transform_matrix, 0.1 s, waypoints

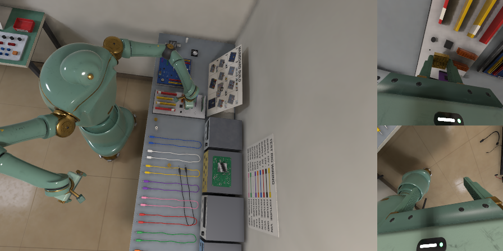R 300 -458 276, 0 0 -100, 0 -100 0, 110. L 580 239 66, 1 1 -100, -46 89 0, 33. Base. Camera 647 -355 1371, 0 34 -94, 91 40 14
right matrix: 1.000 -0.001 -0.002 0.300 -0.001 -1.000 0.001 -0.458 -0.002 -0.001 -1.000 0.276; gripper: 0.110
left matrix: -0.888 -0.459 0.015 0.580 -0.459 0.888 0.006 0.239 -0.016 -0.002 -1.000 0.066; gripper: 0.033
base: 0.000 0.000 0.000

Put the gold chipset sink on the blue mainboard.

right matrix: 1.000 -0.001 0.000 0.299 -0.001 -1.000 0.000 -0.457 0.000 0.000 -1.000 0.277
left matrix: -0.571 -0.821 -0.002 0.501 -0.821 0.571 0.003 0.297 -0.001 0.003 -1.000 0.071; gripper: 0.028
